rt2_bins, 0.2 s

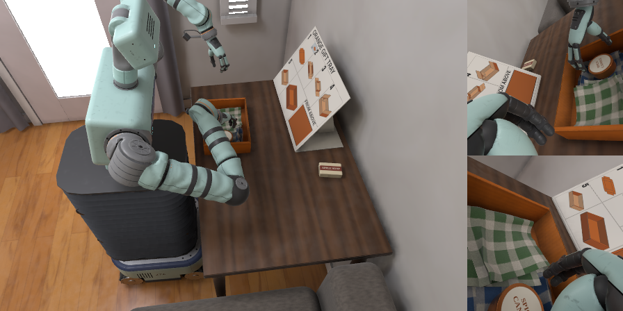R 342 91 67, 0 0 -100, 77 64 0, 76, tips 13 -5 105, 18 83 105, 3 84 106. L 340 330 178, 0 0 -100, -67 74 0, 32, tips 12 -17 105, 18 -62 106, 3 -61 106. Base. Camera 316 -791 1063, 4 61 -79, 100 -8 -1

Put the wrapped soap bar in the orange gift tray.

0 131 126 145 129 127 133 13 128 128 128 128 128 128 128 128 128 128 128 128 128 128 128 154 128 128 128 128 128 128 128 128 128 128 128 128
